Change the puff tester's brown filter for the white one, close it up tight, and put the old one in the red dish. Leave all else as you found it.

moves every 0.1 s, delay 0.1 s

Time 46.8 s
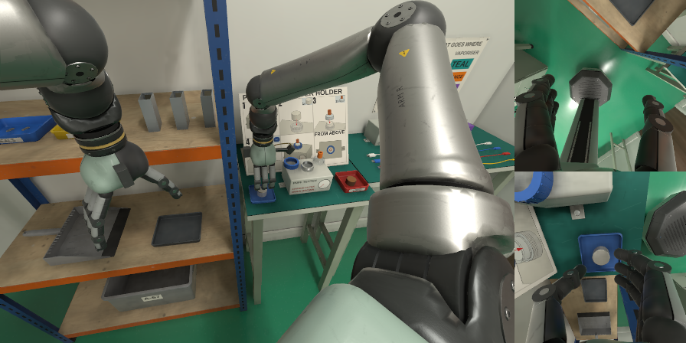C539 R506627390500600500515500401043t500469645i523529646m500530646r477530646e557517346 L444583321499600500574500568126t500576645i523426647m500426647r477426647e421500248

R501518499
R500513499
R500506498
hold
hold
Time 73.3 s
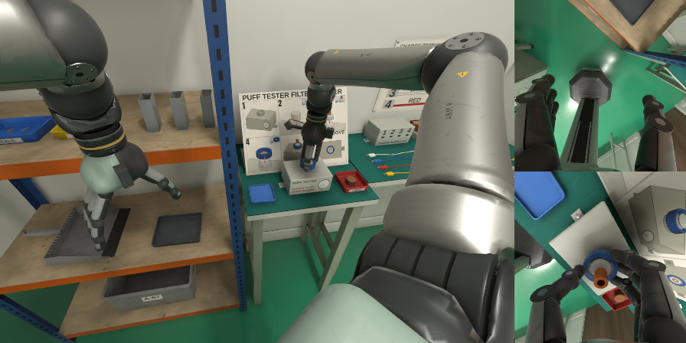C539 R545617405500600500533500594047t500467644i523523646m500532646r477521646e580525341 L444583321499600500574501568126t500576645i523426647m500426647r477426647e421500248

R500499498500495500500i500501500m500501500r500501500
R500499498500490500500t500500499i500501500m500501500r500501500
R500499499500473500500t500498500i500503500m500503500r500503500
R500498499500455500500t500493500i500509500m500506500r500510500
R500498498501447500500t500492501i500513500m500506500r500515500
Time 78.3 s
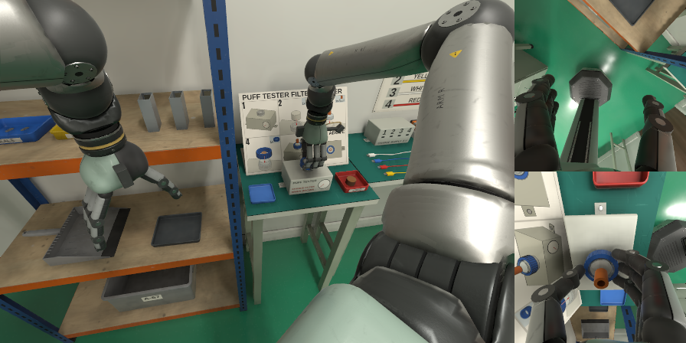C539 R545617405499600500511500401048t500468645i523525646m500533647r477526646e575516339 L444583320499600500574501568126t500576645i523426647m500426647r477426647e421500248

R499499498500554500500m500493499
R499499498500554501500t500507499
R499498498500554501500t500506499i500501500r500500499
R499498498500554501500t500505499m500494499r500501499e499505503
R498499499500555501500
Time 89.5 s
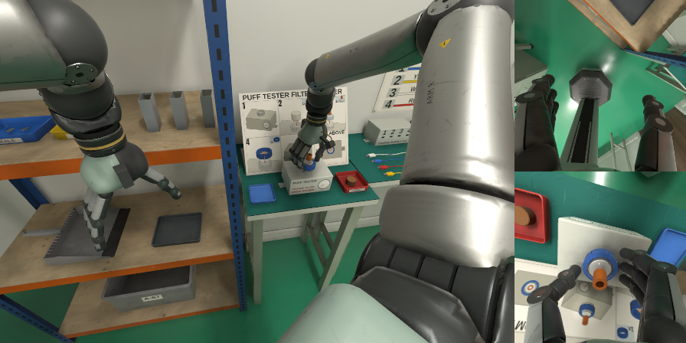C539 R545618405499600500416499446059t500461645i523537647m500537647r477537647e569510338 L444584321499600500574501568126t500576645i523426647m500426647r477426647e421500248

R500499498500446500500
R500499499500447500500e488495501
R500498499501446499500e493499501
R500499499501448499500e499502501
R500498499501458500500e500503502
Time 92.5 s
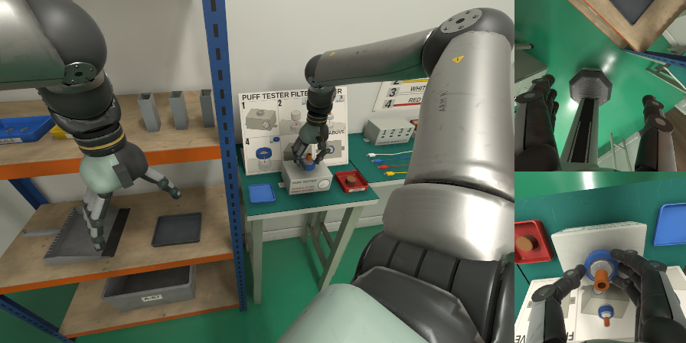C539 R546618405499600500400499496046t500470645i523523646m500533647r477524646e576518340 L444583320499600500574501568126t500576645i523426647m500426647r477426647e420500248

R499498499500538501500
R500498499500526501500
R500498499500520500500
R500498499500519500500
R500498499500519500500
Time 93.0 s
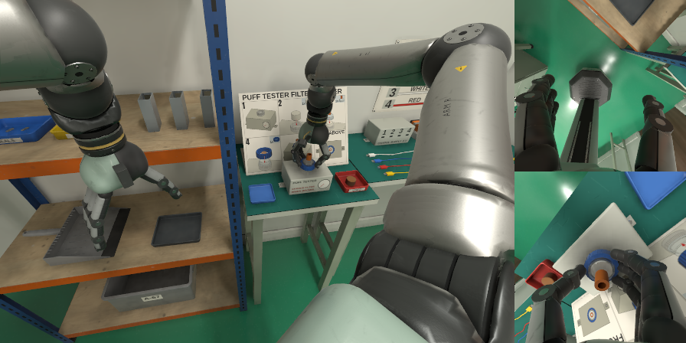C539 R546618405499600500413500549046t500470645i523523646m500533647r477524646e579523341 L444583321499600500574501568126t500576645i523426647m500426647r477426647e421500248

R500498499500519500500
R500498499500520500500
R500498499500519500500e496499502
R500498500501514500500
R500498500501509500500e496497501
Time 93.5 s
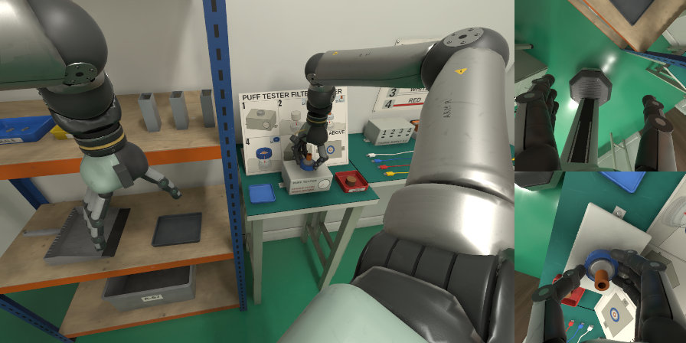C539 R545618405499600500438500578046t500469645i523523646m500533647r477524646e579524341 L444583321499600500574501568126t500576645i523426647m500426647r477426647e421500248

R500499498500497500500e497500502
hold
hold
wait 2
R500498499500501500500t500517495i500494498m500487497r500493498
Rt500502500i500499500m500499500r500499500
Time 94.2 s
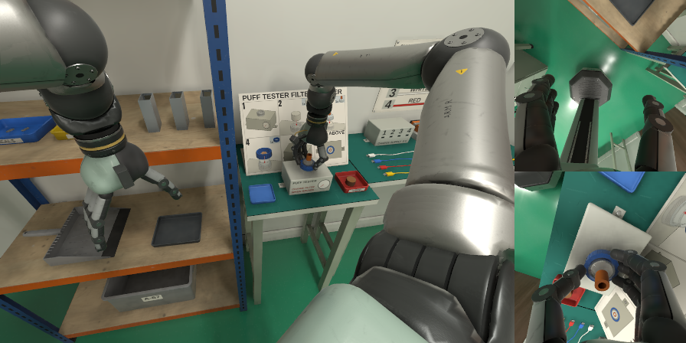C539 R545618405499600500436500577046t500470645i523523646m500533647r477524646e580524341 L444584321499600500574501568126t500576645i523426647m500426647r477426647e421500248

Rt500499500i500501500m500501500r500501500
hold
Rt500500499i500501500m500501500r500501500
Ri500501500m500501500r500501500
Rt500497500i500505500m500505500r500505500
R500498498t500492500i500514500m500507500r500512500
R500492498t500488500i500518500m500509500r500514500
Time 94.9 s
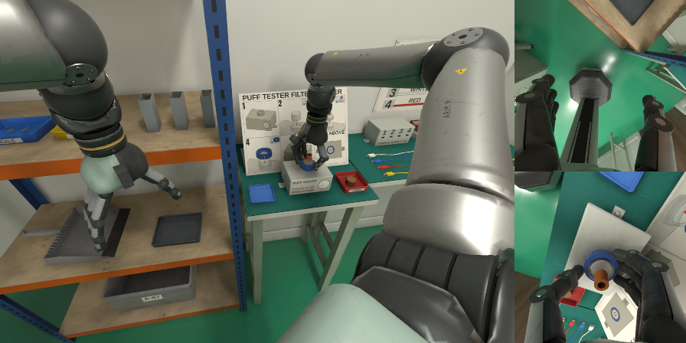C539 R545618405499600500437500578055t500465644i523528646m500538647r477529647e579524341 L444584321499600500574501568126t500576645i523426647m500426647r477426647e421500248

R500484498t500492500i500512500m500505499r500510500e494489498
R500472498t500497500i500505500m500502499e489477494
R501462497m500499500e486470491
R505458497m500498500e487471489
R511460498m500498500e488474489
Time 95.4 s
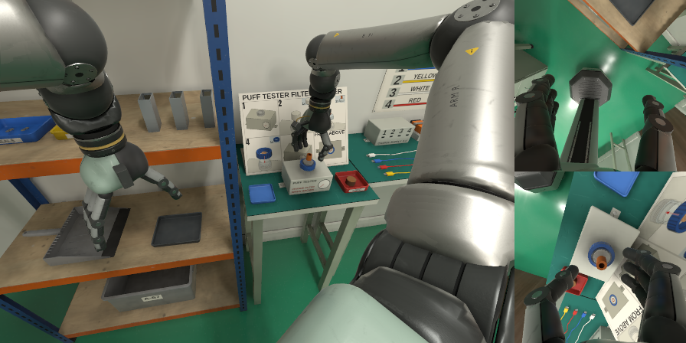C539 R546605404499600500437500578068t500457645i523541647m500543647r477540647e577515338 L444584320499600500574501568126t500576645i523426647m500426647r477426647e421500248

R523468500m500498500e494481490
R533477501
R538484501
R537487500500500499500
R529491499
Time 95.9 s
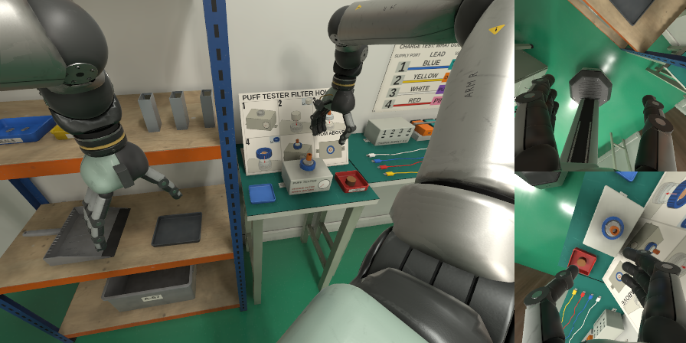C539 R561591405499600500437500578066t500457645i523541647m500541647r477540647e577506331 L444583321499600500574501568126t500576645i523426647m500426647r477426647e421500248

R518494499
R509496499
hold
hold
hold
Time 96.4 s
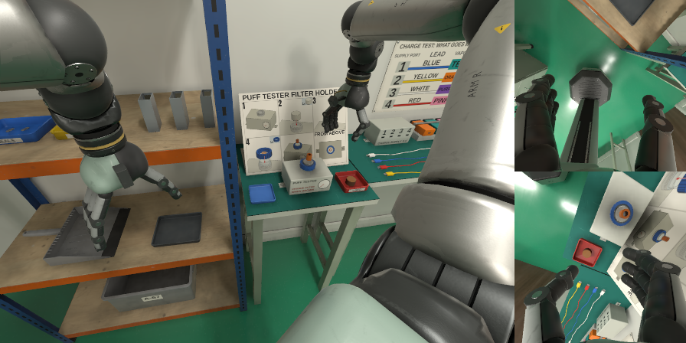C539 R568589406500600500437500578066t500457645i523541647m500541647r477540647e578506330 L444583321499600500574501568126t500576645i523426647m500426647r477426647e421500248

hold
hold
hold
hold
hold
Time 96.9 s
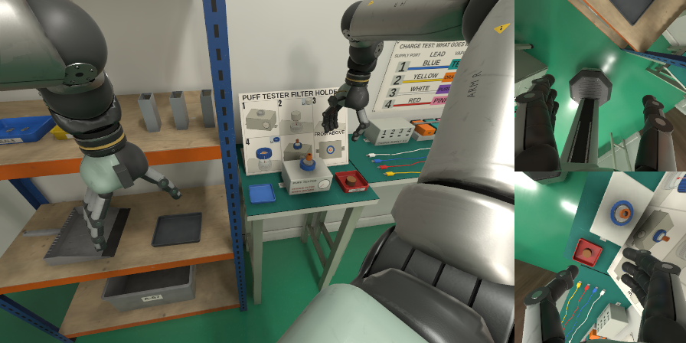C539 R568589406500600500437500578066t500457645i523541647m500541647r477540647e578506330 L444583321499600500574501568126t500576645i523426647m500426647r477426647e421500248

done
